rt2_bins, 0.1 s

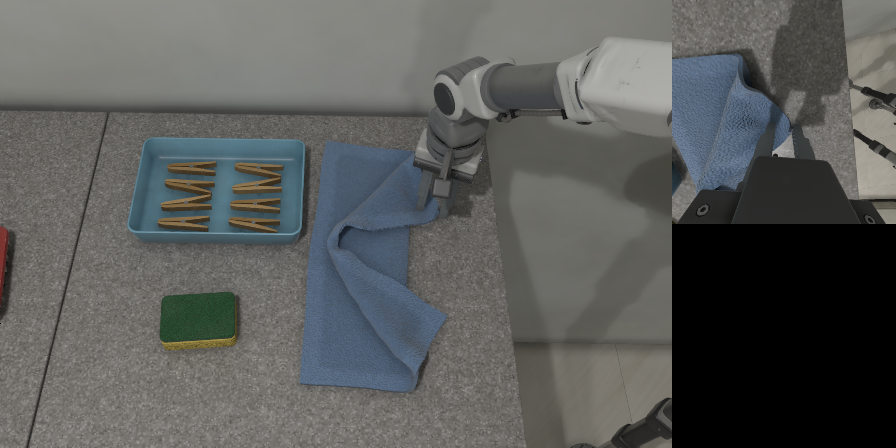R 134 -563 15, 2 -4 -100, -43 90 -4, 23. Camera 669 -232 884, -39 -39 -83, -71 70 1

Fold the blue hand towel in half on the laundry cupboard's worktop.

0 129 126 128 128 129 128 214
